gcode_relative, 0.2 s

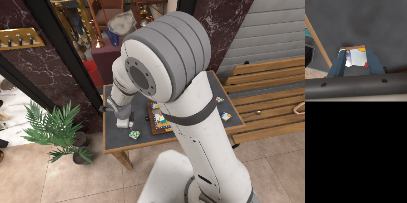R 196 429 71, 0 1 -100, 91 41 0, 38. Base. Head 26 57. Camera -13 182 739, 49 24 -84, 44 -90 0

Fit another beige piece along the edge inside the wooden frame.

G91 G1 X35.4 Y-18.1 Z0.4 A0.1 B0.2 C-17.4 S33.6
